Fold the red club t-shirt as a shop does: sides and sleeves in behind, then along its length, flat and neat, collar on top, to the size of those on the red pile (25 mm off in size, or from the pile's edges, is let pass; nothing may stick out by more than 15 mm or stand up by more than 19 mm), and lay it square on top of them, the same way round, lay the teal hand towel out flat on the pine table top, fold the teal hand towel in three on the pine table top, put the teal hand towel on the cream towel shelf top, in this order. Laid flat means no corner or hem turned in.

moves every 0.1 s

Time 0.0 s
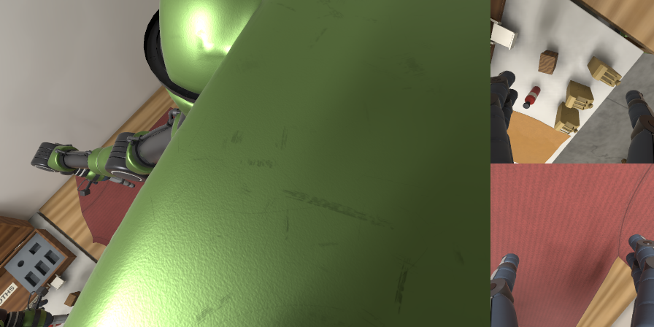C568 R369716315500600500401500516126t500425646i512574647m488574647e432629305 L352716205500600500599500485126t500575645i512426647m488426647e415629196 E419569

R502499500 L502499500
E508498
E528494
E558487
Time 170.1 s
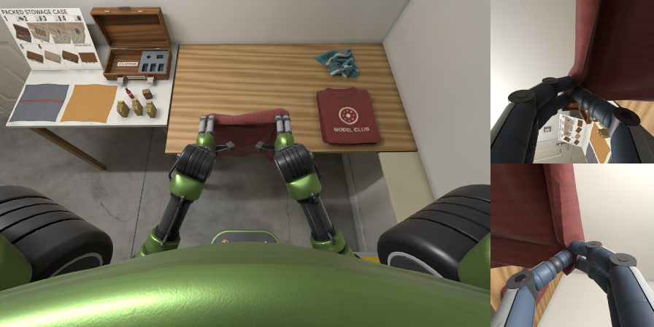C568 R528657350499527596500404527000t500493645i512506646m488507647e566653230 L471657350499527596501596473000t500508644i512493647m488494647e434653229 E500568

R501512489498500500500 L499512489498500500500
R500514493497500500500 L500514493497500500500
R500517496496500500500 L500516496496500500500
R500520497495500500500 L500519497495500500500
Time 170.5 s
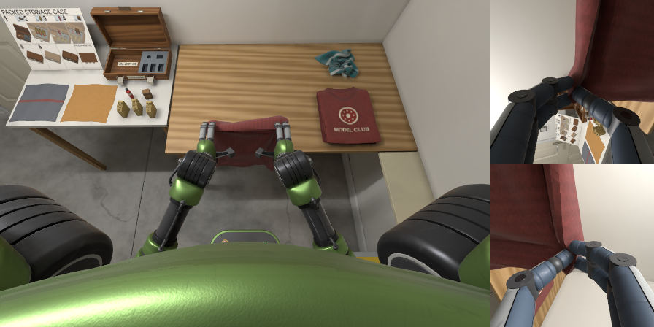C568 R528662347499530595500405530000t500493645i512506646m488507647e568652227 L471662347499530595501595470000t500508644i512493647m488494647e432652226 E500568

R500523498494500500500 L500523498494500500500
R500526498493500500500 L500526498493501500500
R500528499493500500500 L500528498493501500500
R501529499492500500500 L500530498492500500500
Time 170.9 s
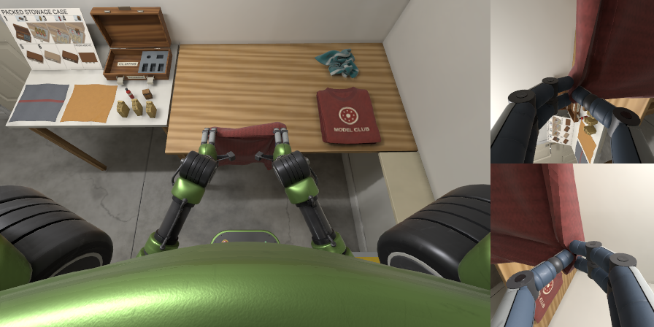C568 R528671347499538593500407538000t500493645i512506646m488507647e567653227 L471671346500538593501593462000t500508644i512493647m488494647e433653226 E500568

R500530499492500500500 L500530499492500500500
R500530499492500499500 L500530499492500500500
R500530500493500500500 L500529500493500500500
R500529502494500500500 L500529502494500500500
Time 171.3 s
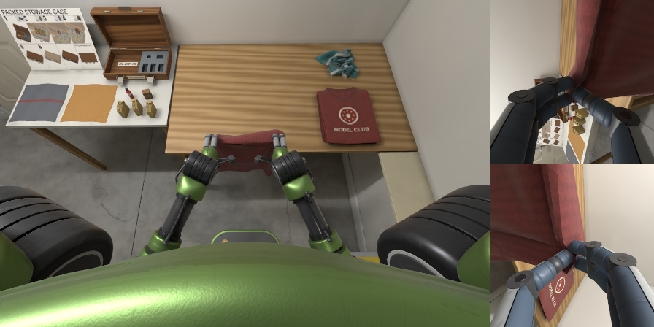C568 R528682347499546589500411546000t500493645i512505646m488507647e566653229 L471682346500546589501589454000t500508644i512493647m488494647e434653228 E500568

R500528505494500500500 L500528505494500500500
R500528507494500500500 L500529508494500500500
R500529511494500500500 L500529511494500500500
R501530513494500500500 L500530513494500500500
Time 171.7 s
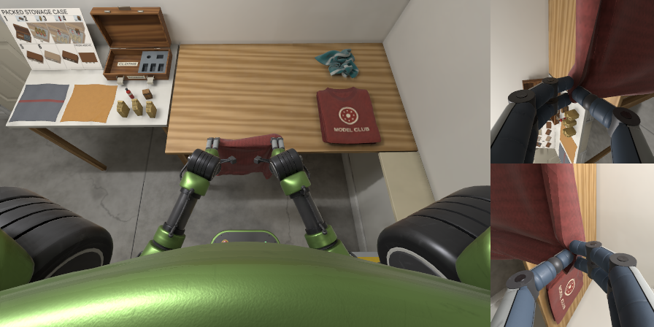C568 R528693349500552585500415552000t500493645i512505646m488507647e563654233 L471693349500552585501585448000t500507644i512493647m488494647e437654232 E500568

R500530515495500500500 L500530515494500500500
R500529516495500500500 L500529516495500500500
R500529516495500500500 L499529517495500500500
R500528516495500500500 L499528517495500500500
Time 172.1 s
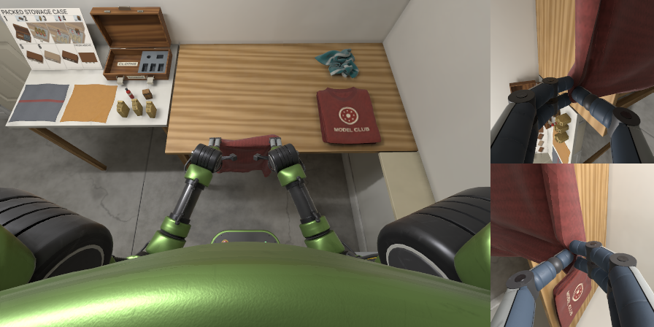C568 R528704355500558582500418558000t500493645i512505646m488507647e559656239 L471704355499558582501582442000t500507644i512493647m488494647e440656238 E500568

R500528517495500500500 L500529517495500500500
R500528519496500500500 L500528518496500500500
R500529520496500500500 L500529520496500500500
R500529522496500500500 L500528522496500500500
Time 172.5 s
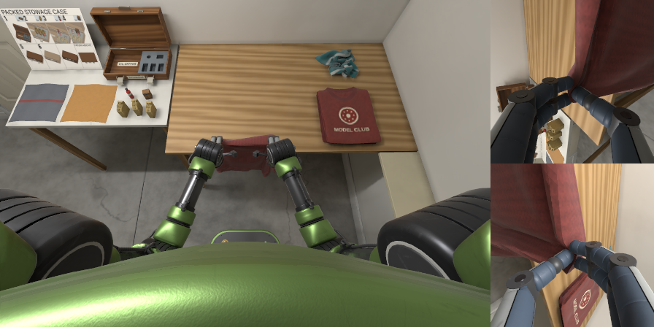C568 R528714362500562578500422562000t500493645i512505646m488507647e556656248 L471714361499562578501578438000t500507644i512493647m488494647e444656247 E500568

R500527523496500500500 L500528523496500500500
R500526524496499500500 L500527523496500500500
R500525524496499500500 L500525524496500500500
R501524524496500500500 L500523524496500500500
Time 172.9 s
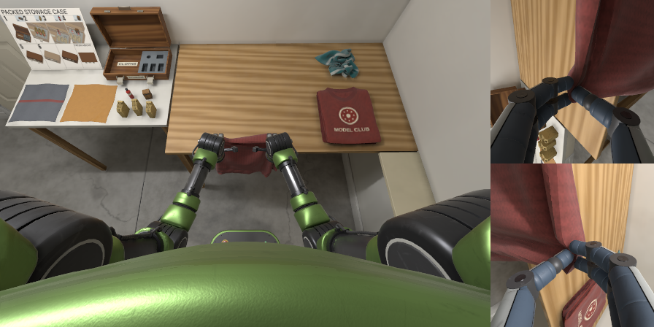C568 R528724370499566575500425566000t500493645i512505646m488507647e552656259 L471724370499566575501575434000t500507644i512493647m488494647e447656258 E500568

R500521524496500500500 L500521524496501500500
R500520523495500500500 L500520523496501500500
R500518523495500500500 L500518523496500500500
R500517523495500500500 L500517523495500500500
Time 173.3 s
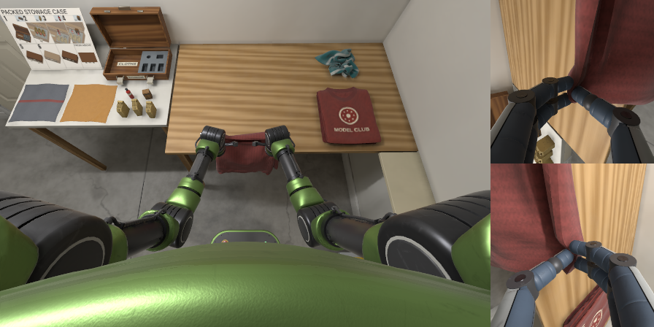C568 R528732379499570572500428570000t500493645i512505645m488507647e549654272 L471732378500570572500572430000t500507644i512493647m488493647e450654271 E500568

R500515522496500499500 L500515522495500500500
R500512520496500499500 L500513520496500500500
R500509516 L500509516497500500500
R500505512498500500500 L500506512498500500500
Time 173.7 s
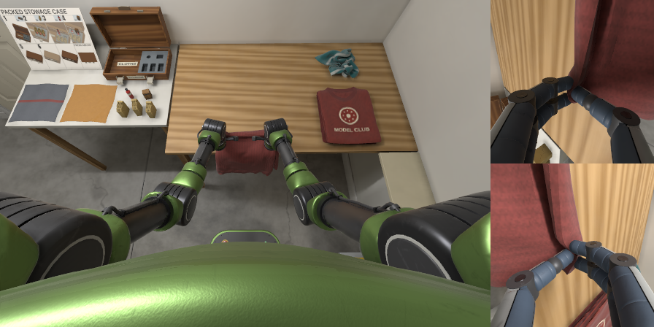C568 R528737386500573568499432573000t500493645i512505646m488507647e547650284 L471737386500573568501568427000t500507644i512493647m488493647e453650283 E500568

R501503506
hold
hold
L499499499
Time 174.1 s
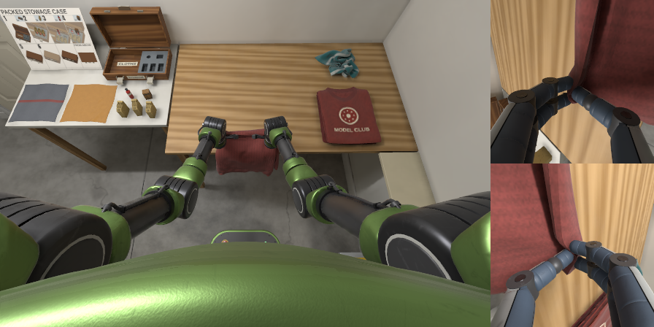C568 R528738388500574567499433574000t500493645i512505646m488507647e546648287 L471738387500574567501567426000t500507644i512493647m488493647e453648286 E500568

hold
hold
hold
R500499500 L500499501
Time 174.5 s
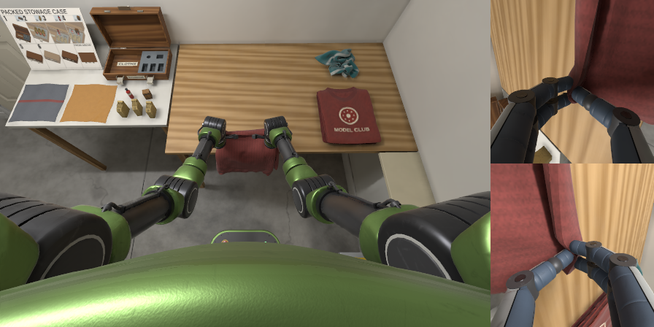C568 R528738388500574567499433574000t500493645i512505645m488507647e546648287 L471738388500574567501567426000t500507644i512493647m488493647e453648286 E500568

R500500501 L500499501
L500499501
hold
hold
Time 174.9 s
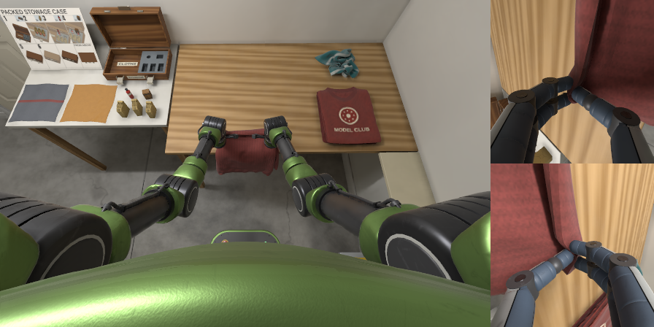C568 R528739389500574567499433574000t500493645i512505646m488507647e546648288 L471738388500574567501567426000t500507644i512493647m488493647e453648287 E500568

hold
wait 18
B502500500
B507500500
R500499500 B515500500
